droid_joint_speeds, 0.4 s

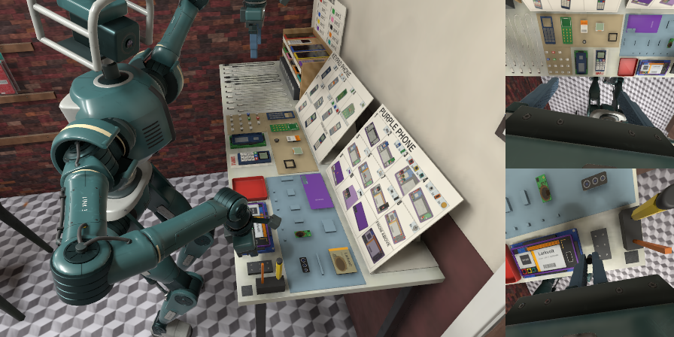R joints 102 67 -114 121 -98 62 -137, 421 -254 58, 21 15 -97, 21 -97 -11, 11. L joints 155 45 -123 93 -47 106 -139, 382 263 401, 0 0 -100, 0 -100 0, 110. Torso joints 387. Base. Camera 488 -760 776, -9 75 -65, 99 11 -2

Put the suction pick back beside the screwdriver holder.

[-0.09, 0.38, -0.06, -0.09, -0.22, 0.02, -0.43, 1.00, 0.00, 0.00, 0.00, 0.00, 0.00, 0.00, 0.00, 0.00, 0.000, 0.000, 0.000, 0.000]
